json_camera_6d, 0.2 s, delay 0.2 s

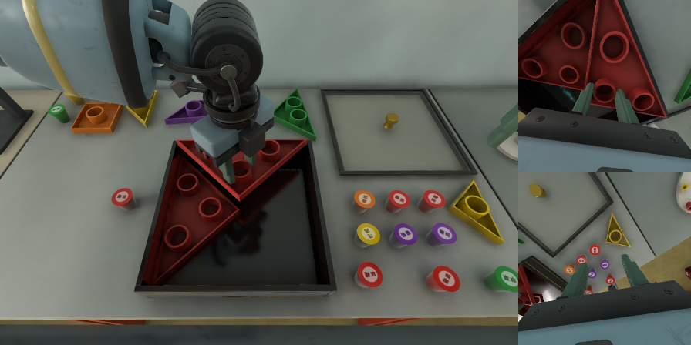R 350 -36 319, 1 58 82, 90 35 -25, 60. L -33 -9 422, 0 57 82, 71 -58 40, 39. Base. Head 0 55. Camera 418, 0 -58 -82
{"right": {"position": [0.350, -0.036, 0.319], "rotation": [0.429, -0.739, 0.520, 0.903, 0.348, -0.252], "gripper": 0.060}, "left": {"position": [-0.033, -0.009, 0.422], "rotation": [-0.709, -0.577, 0.406, 0.706, -0.582, 0.404], "gripper": 0.039}, "base": [0.000, 0.000, 0.000], "head": [0.002, 0.958]}

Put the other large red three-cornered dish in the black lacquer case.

{"right": {"position": [0.350, -0.036, 0.319], "rotation": [0.429, -0.739, 0.520, 0.903, 0.348, -0.252], "gripper": 0.060}, "left": {"position": [-0.034, 0.012, 0.453], "rotation": [-0.708, -0.578, 0.405, 0.706, -0.583, 0.403], "gripper": 0.029}, "base": [0.000, 0.000, 0.000], "head": [0.000, 0.956]}
